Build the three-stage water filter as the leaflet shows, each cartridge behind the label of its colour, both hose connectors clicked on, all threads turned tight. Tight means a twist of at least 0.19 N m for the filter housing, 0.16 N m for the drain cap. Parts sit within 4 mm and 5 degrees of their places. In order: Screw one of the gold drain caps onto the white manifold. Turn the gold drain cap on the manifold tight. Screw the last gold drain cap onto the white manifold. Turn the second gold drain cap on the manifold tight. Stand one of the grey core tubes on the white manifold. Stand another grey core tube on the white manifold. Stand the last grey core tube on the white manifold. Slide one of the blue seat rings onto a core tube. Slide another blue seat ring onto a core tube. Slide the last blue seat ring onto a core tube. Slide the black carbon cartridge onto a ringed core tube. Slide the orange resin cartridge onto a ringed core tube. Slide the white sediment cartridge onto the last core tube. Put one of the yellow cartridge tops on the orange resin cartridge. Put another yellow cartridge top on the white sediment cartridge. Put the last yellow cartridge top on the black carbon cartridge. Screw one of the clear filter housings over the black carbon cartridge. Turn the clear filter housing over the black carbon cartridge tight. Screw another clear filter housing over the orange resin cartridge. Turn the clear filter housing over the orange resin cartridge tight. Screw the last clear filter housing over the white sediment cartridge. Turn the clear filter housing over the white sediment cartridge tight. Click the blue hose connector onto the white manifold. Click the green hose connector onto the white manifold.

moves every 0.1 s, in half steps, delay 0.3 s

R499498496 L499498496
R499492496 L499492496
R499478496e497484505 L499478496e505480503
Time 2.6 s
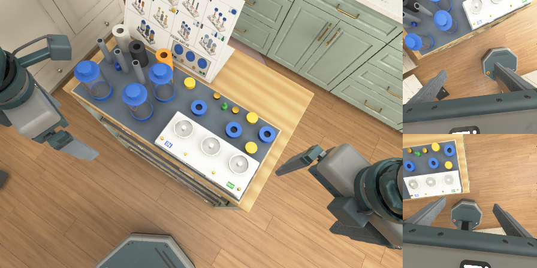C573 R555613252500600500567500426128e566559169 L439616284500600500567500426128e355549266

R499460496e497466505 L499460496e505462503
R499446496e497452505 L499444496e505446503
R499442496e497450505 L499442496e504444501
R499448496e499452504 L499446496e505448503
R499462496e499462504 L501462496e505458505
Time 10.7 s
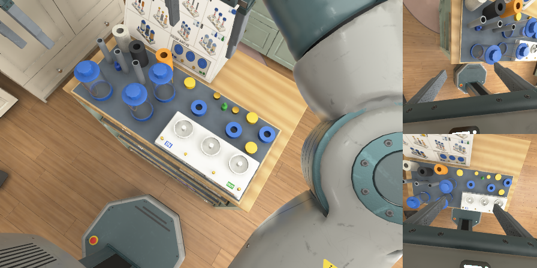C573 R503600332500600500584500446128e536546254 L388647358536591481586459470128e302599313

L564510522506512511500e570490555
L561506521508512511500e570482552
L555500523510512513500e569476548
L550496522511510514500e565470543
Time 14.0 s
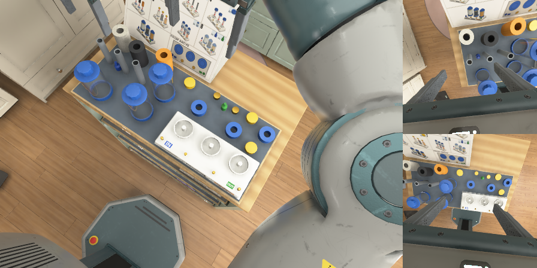C573 R503600332500600500584500446128e536545254 L421644379500600500584500445128e345577340

R549634531501458502460 L503576500501500502460
R550644530502456499460e523590523 L502550499500500500464
R548646526502458499484e515592526
R544644525502460499500e510592523
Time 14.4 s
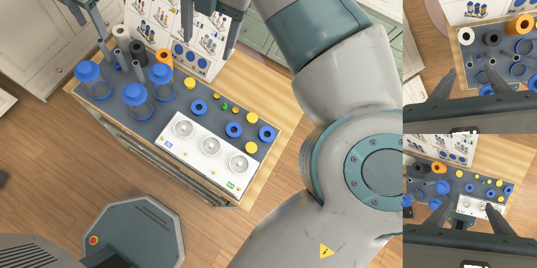C573 R508614336499600500591501459071e539553256 L421654379500600500584500445061e345581340

R541646524502462499500e505598524 Le506494501
R538650524502464499500e498598524
R536652521502468499500e496602521
R526652515502478499500e490598520
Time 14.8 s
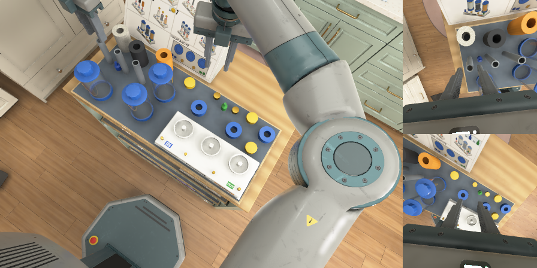C573 R516640341500600500599500484040e543568259 L421659380500600500584500445040e345584341

R516648508503486500500e489596518
R507628502e485582514
R503604498e487570512
R500560497e489542508
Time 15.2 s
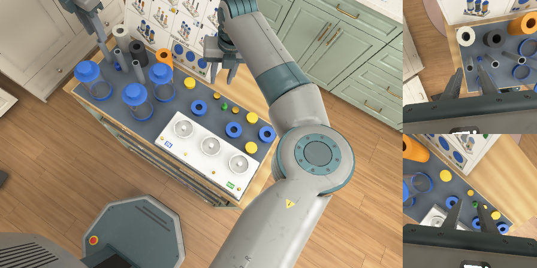C573 R522667345500600499600500501040e543585263 L421659380500600500584500445040e345583341

R500528497502500499500
hold
hold
hold
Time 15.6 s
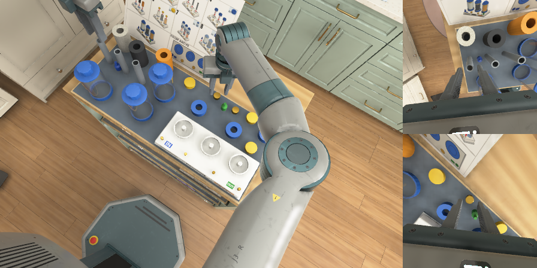C573 R522684346499600500600501503040e542597264 L421659380500600500584500445040e345583341

hold
hold
R501494494
hold
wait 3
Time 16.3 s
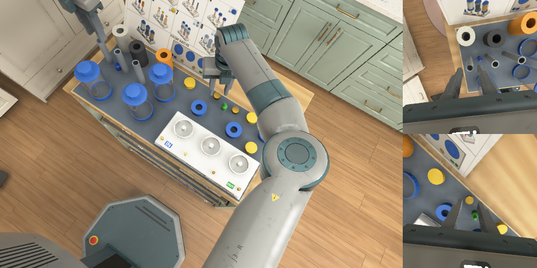C573 R522684346500600500600500503040e542597264 L421659380500600500584500445040e345583341

R499518498
R497538500
R497546500
R499538498
R500526497
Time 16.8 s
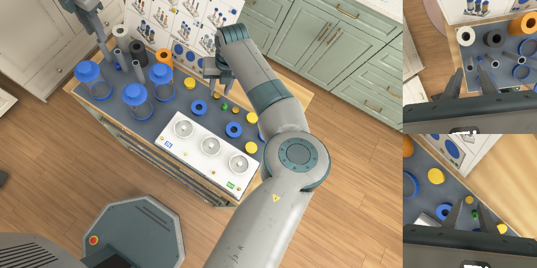C573 R522684345500600500600500503040e542597264 L421659380500600500584500445040e345583341

R500516497
R500508497
hold
hold
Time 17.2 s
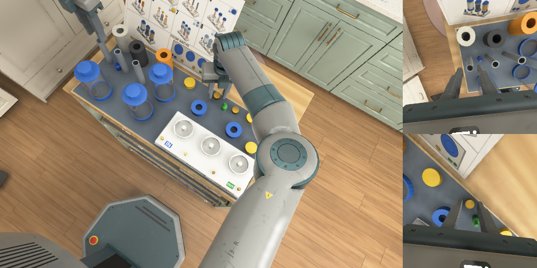C573 R522692346500600500600500503040e540602265 L421659380500600500584500445040e345583341

hold
R499498496500500500460
hold
hold
hold
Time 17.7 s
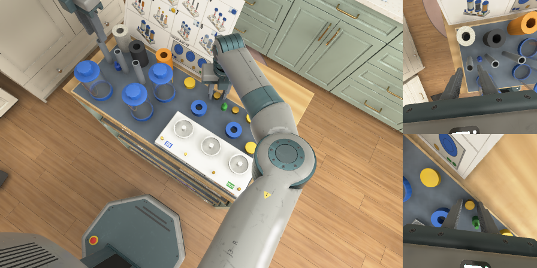C573 R522693346500600500600500503040e540603265 L421659380500600500584500445040e345583341

R501478494500498500500
R498444491500494500500
R492416476500478500500e522446489
R480406450500454500500e541436474
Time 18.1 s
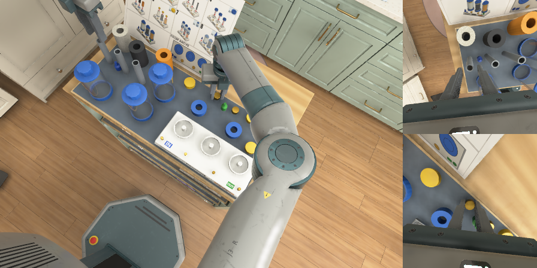C573 R522693346500600500600500503025e540603265 L421659380500600500584500445040e345583341

R467418424500428500500e553438460
R459438406498412501500e555456456
R454462397498402501500e550470457
R453476395498396501500e546478458
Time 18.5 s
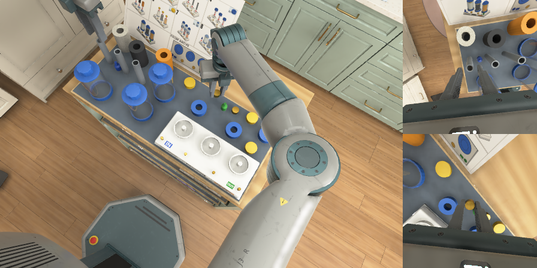C573 R520680341500600501598499520025e545595262 L421659380500600500584500445040e345583341

R452488394498394501500
R450494392497394500500
R450500392497396500500
R450506392497396500500e525502473
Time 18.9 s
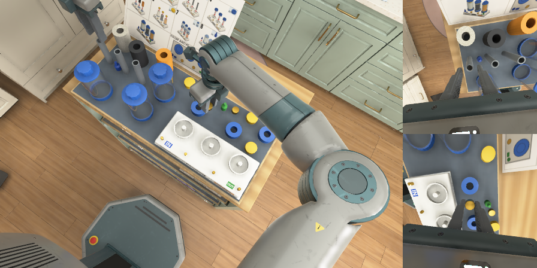C573 R512673324500600501570499572025e555587253 L421659380500600500584500445040e345583341

R453510395498396501500e522502476
R454512397498398501500
R459512406498410501500
R465512421498426501500
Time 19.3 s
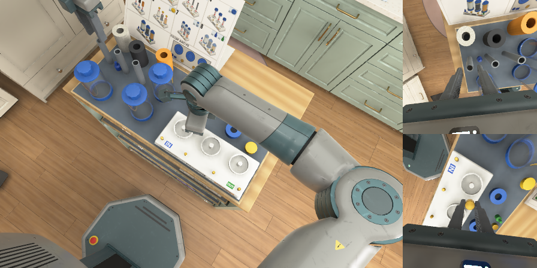C573 R503673306500600501514499599025e561586247 L421659380500600500584500445040e345583341

R476508445498448501500
R487504470
hold
hold
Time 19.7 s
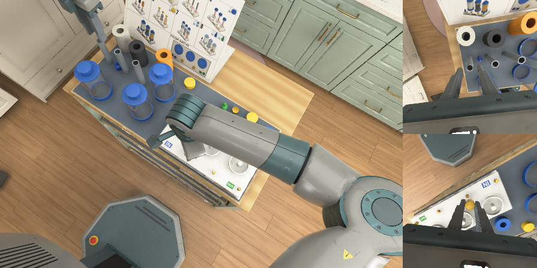C573 R496676291500600501462499592025e564587244 L421659380500600500584500445040e345583341

hold
R500514500
R500530500
R499540498
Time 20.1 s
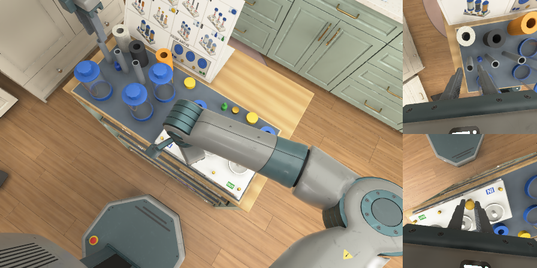C573 R495676289500600500455500589025e564587243 L421659380500600500584500445040e345583341

R499534498
R500520497
R500508497
hold
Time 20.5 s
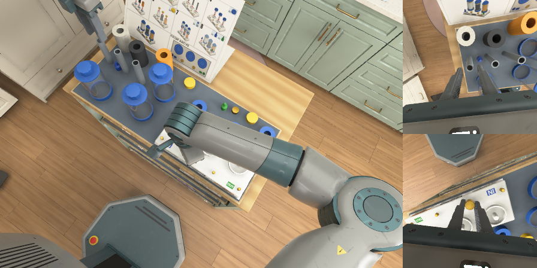C573 R495681289499600500455500589025e564590244 L421659380500600500584500445040e345583341

hold
hold
R500500497502546499500e502504499
R500500497502592499500
R500500497502626499500e503512498
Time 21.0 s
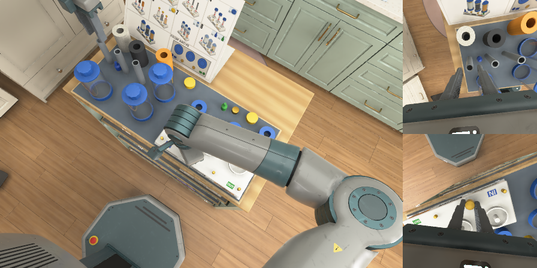C573 R495683289500600500455500589025e564592244 L421659380500600500584500445040e345583341

R502500499500634500500
R502500499501636502500e502510499
R500500500501638502500
R500500500500638500500
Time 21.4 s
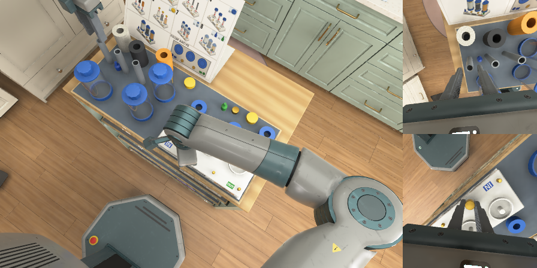C573 R495683289500600500496500600025e564593244 L421659380500600500584500445040e345584341

R500500500500638500500
R500500500500636500500e500514500
R500500500500636500500
R500500500500636500500
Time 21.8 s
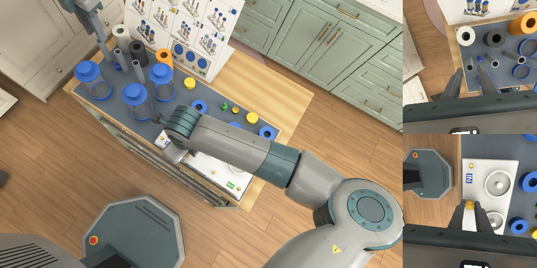C573 R495683289500600500571500570025e564595244 L421659380500600500584500445040e345583341

R502500499500636500500
R502500499502636499500
R502500499502636499500
R502500499502638499500e499518498
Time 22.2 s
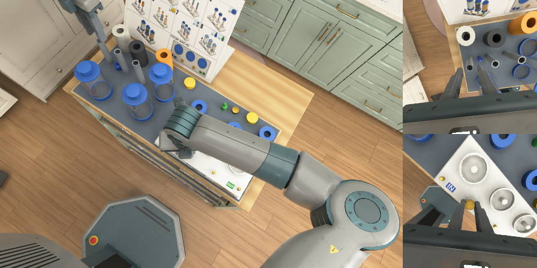C573 R495683289500600499600500496025e564598243 L421659380500600500584500445040e345584341

R502500499500638500500
R502500499500638500500
R502500499500628500500e500518497
R502500499500590500500
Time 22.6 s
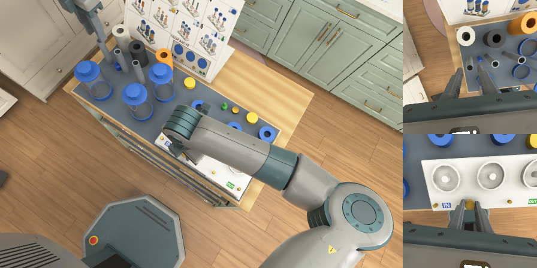C573 R495683289500600500564500423025e565601243 L421659380500600500584500445040e345584341

R502500499500546500500
hold
hold
hold
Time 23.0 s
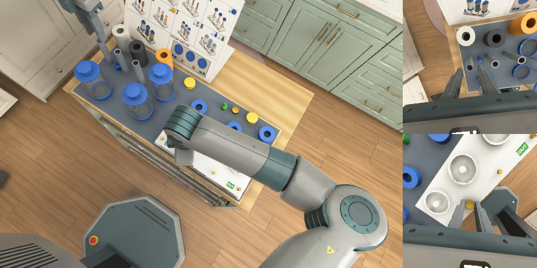C573 R495683289500600500494500400025e565604242 L421659380500600500584500445040e345583341

R502500499500500500511
hold
hold
hold
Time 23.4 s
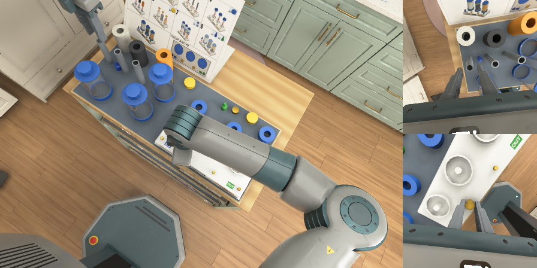C573 R495683289500600500488500401025e565604242 L421659380500600500584500445040e345583341

R499498496500492500500
R500498497500456500500
R500498497500414500500
R500498497500384500500e501484502
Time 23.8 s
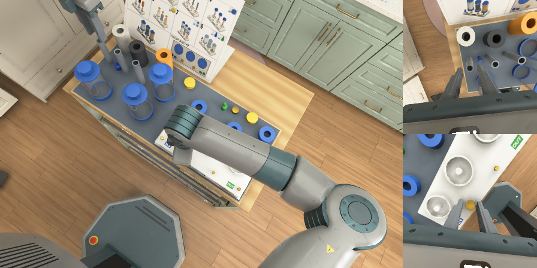C573 R495683289500600500488500401036e565604242 L421659380500600500584500445040e345583341

R502498496500374500500
R502498496502372499500
R500500497501372502500e498482504
R500498497501372502500
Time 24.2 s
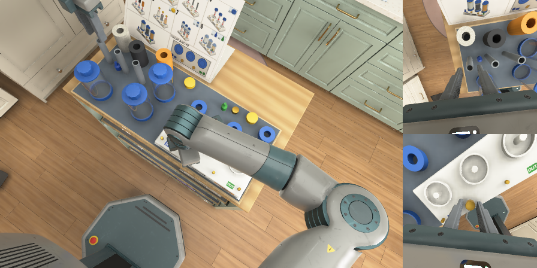C573 R495683289500600500537500407036e565603243 L421659380500600500584500445040e345583341

R500498497500372500500
R500496497500372500500
R500498497500372500500
R500498497500372500500e496484505
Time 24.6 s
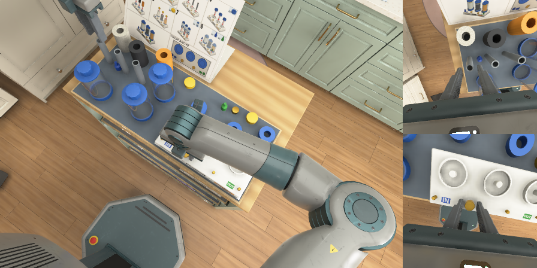C573 R495683289500600500592500460036e565599243 L421659380500600500584500445040e345583341

R500498497502372499500
R500498497502372499500
R500498497500372500500
R500498497500372500500e498490504
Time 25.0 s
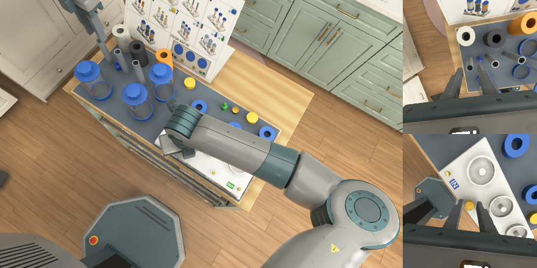C573 R495683289500600500593500536036e564597243 L421659380500600500584500445040e345583341

R500498497500372500500
R500498497501372502500
R500498497501372502500e498486501
R500498497501372502500
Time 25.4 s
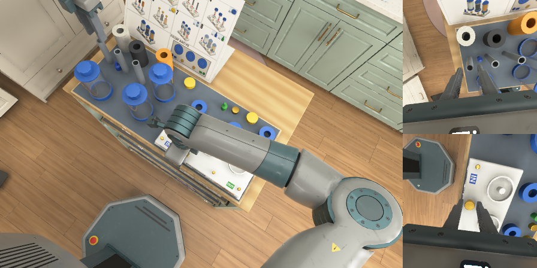C573 R495683289500600500541500591036e564595244 L421659380500600500584500445040e345583341

R500498497502372499500
R500498497502372499500
R500498497502372499500e496488505
R500498497500372500500 Le507500502
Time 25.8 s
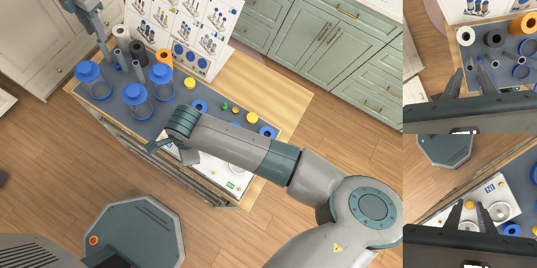C573 R495683289499600500464500593036e564592244 L421659380500600500584500445040e345583341

R500498497500372500500
R502500496500372500500e498492501
R500496497500372500500
R500498497500372500500
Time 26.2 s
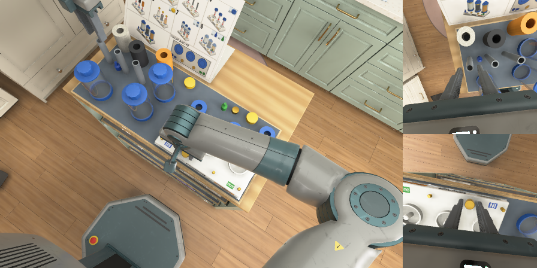C573 R495683289500600500409500541036e563590245 L421659380500600500584500445040e345582341

R500498497501380502500
R500498497501416502500
hold
R500498497500488500500
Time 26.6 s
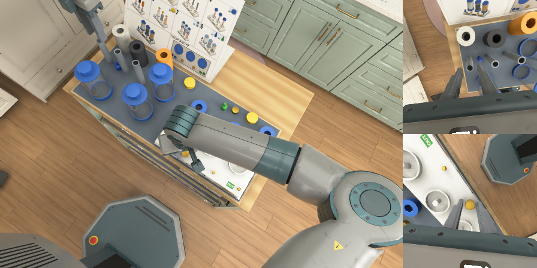C573 R495683289500600500406500465036e563589245 L421659380500600500584500445040e345583341

hold
hold
R500498497500500500464
hold
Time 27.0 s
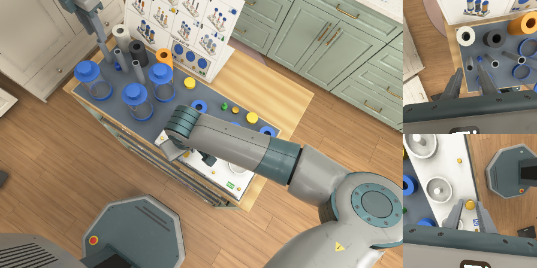C573 R495683289500600500419500441036e563588245 L421659380500600500584500445040e345583341

hold
hold
R502500499500508500500
R502500499500544500500e498502501
R502500499500584500500
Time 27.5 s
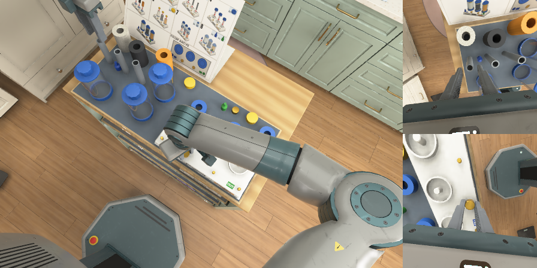C573 R495683289500600500419500441025e563588245 L421659380500600500584500445040e345583341

R502500499500614500500
R502500499500626500500
R502500499500630500500e500506500
R502500499500630500500
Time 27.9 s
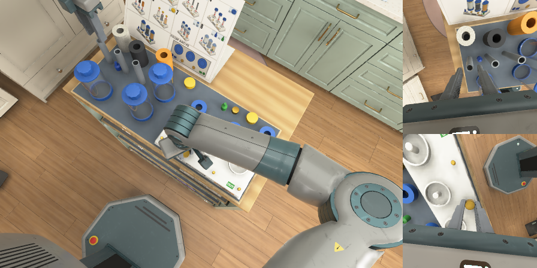C573 R495683289500600500408500460025e563588245 L421659380500600500584500445040e345583341

R500500497500630500500
R500500497500630500500
R500500497500630500500
R500500497500628500500
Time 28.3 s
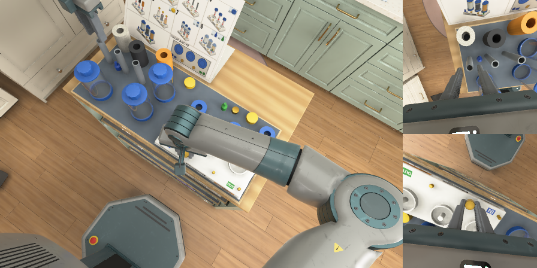C573 R495683289500600500406500535025e563590245 L421659380500600500584500445040e345583341

R500500497500628500500e500508500
R502500499500628500500
R502500499500628500500
R502500499500628500500
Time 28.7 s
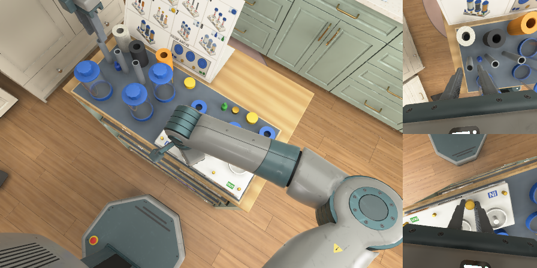C573 R495683289500600500458500591025e564592244 L421659380500600500584500445040e345583341

R502500499500628500500
R502500499500628500500
R500500500498628501500e498512501
R500500500498628501500
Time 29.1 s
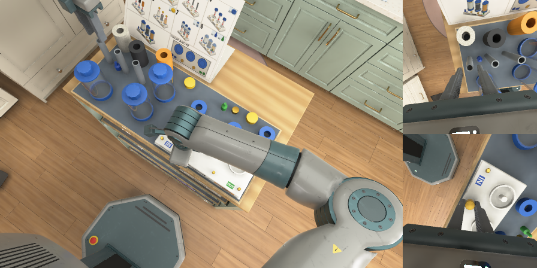C573 R495683289500600500534500594025e564594244 L421659380500600500584500445040e345583341

R500500500500628500500
R502500499500628500500
R502500499500628500500
R502500499500628500500e504518495
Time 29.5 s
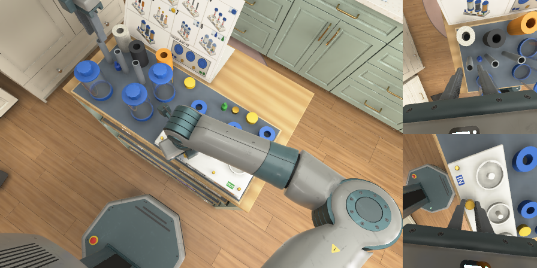C573 R495683289500600500590500543025e564596244 L421659380500600500584500445040e345583341

R502500499500628500500
R502500499500630500500e502514496
R502500499500630500500
R502500499502628499500
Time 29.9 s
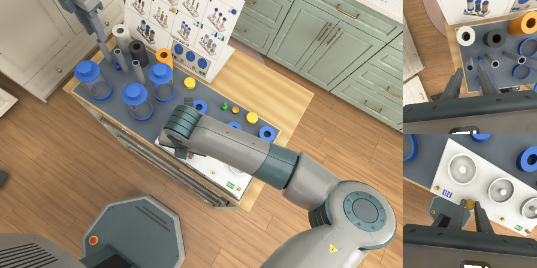C573 R495683289500600499594500467025e565599243 L421659380500600500584500445040e345583341

R502500499502628499500e500514500
R502500499500620500500
R502500499500586500500
hold
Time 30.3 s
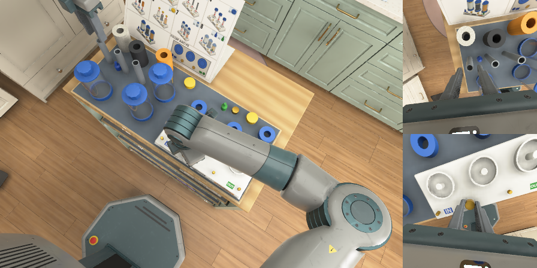C573 R495683289500600500544500410025e565602242 L421659380500600500584500445040e346582341

hold
hold
hold
R502500499500500500511
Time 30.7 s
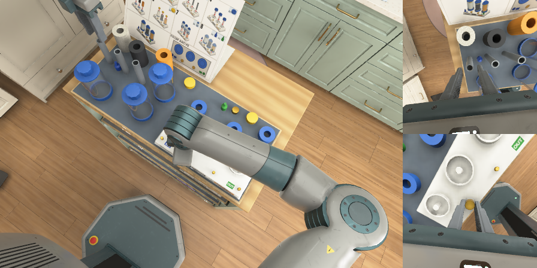C573 R495683289500600500489500401025e565603242 L421659380500600500584500445040e345583341

hold
hold
hold
R500496497502476499500
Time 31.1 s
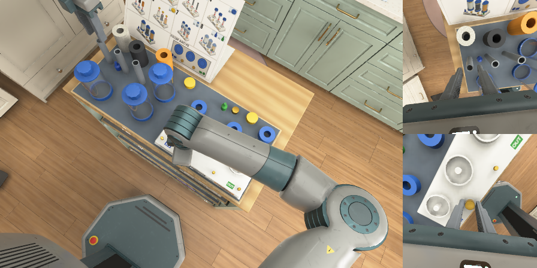C573 R495683289500600500488500401036e565604242 L421659380500600500584500445040e345583341

R500496497502436499500
R500498497500398500500
R500500497500378500500e498482504
R502500496500372500500
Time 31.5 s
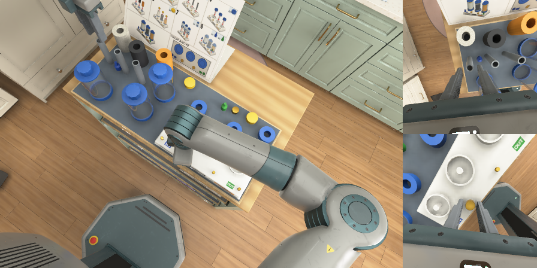C573 R495683289500600500495500400036e565604242 L421659380500600500584500445040e345583341

R500498497500372500500
R499498496500372500500
R500498497500372500500
R500498497500372500500e498482504
